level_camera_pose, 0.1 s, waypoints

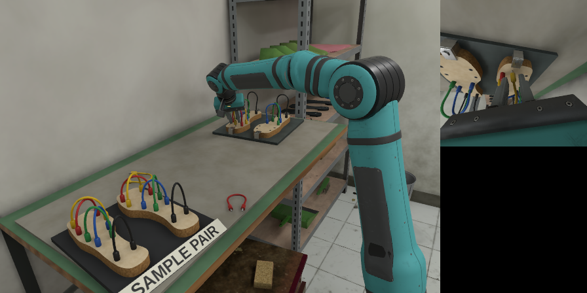R 33 420 1239, 19 85 49, -98 12 17, 22. Camera 490, -2 39 92, 100 6 0
R508605560519585549402512517022

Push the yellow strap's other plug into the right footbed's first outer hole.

hold
